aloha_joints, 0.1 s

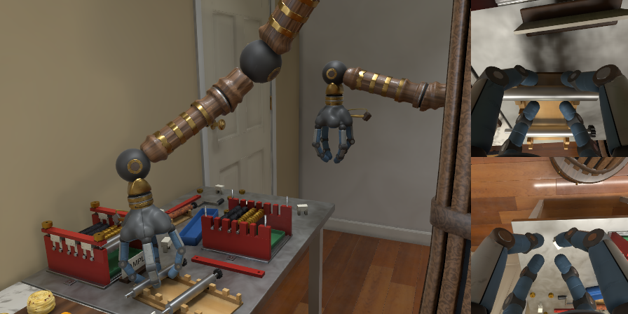R joints -58 -5 31 110 2 -105 -44, 464 -74 981, 0 -1 -100, 32 95 -1, 31, tips 0 -25 178, 26 0 179, 0 26 178, -26 0 179. L joints 4 42 104 61 -59 -64 78, 406 618 797, -16 -6 -98, 90 -41 -13, 55, tips 0 37 179, 37 0 179, 0 -37 179, -37 0 179. Torso joints 670. Base. Camera -462 944 1309, 81 -54 -23, -56 -83 -3
[0.062, 0.742, 1.824, 1.061, -1.030, -1.126, 1.366, 0.28, 0.000, 0.037, 0.179, 0.037, 0.000, 0.179, 0.000, -0.037, 0.179, -0.037, 0.000, 0.179, -1.005, -0.095, 0.548, 1.913, 0.043, -1.830, -0.772, 0.16, 0.000, -0.025, 0.178, 0.026, 0.000, 0.179, 0.000, 0.026, 0.178, -0.026, 0.000, 0.179, 0.670, 0.000, 0.000, 0.000]

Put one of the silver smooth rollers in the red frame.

[0.061, 0.742, 1.824, 1.062, -1.030, -1.126, 1.366, 0.19, 0.000, 0.026, 0.179, 0.026, 0.000, 0.179, 0.000, -0.025, 0.179, -0.026, 0.000, 0.179, -1.005, -0.095, 0.548, 1.913, 0.044, -1.830, -0.772, 0.16, 0.000, -0.026, 0.178, 0.027, 0.000, 0.179, 0.000, 0.025, 0.178, -0.026, 0.000, 0.179, 0.670, 0.000, 0.000, 0.000]
